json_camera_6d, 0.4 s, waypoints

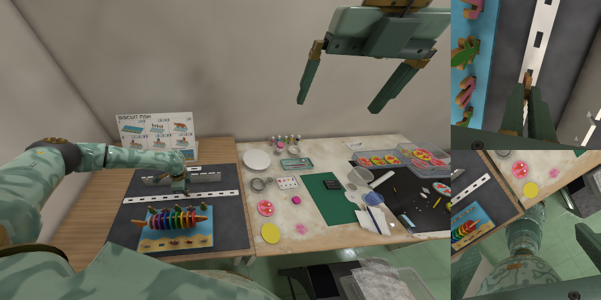R 200 -88 267, 0 70 71, 96 19 -18, 110. L -191 187 702, 1 70 72, -8 -72 69, 7. Base. Camera 723, 0 -70 -72
{"right": {"position": [0.200, -0.088, 0.267], "rotation": [0.263, -0.688, 0.677, 0.965, 0.188, -0.184], "gripper": 0.110}, "left": {"position": [-0.191, 0.187, 0.702], "rotation": [-0.997, 0.062, -0.052, -0.081, -0.716, 0.694], "gripper": 0.007}, "base": [0.000, 0.000, 0.000]}

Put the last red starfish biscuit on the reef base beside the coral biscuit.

{"right": {"position": [0.199, -0.088, 0.266], "rotation": [0.263, -0.688, 0.676, 0.965, 0.188, -0.184], "gripper": 0.110}, "left": {"position": [-0.226, 0.186, 0.545], "rotation": [-0.997, 0.059, -0.056, -0.081, -0.726, 0.682], "gripper": 0.007}, "base": [0.000, 0.000, 0.000]}
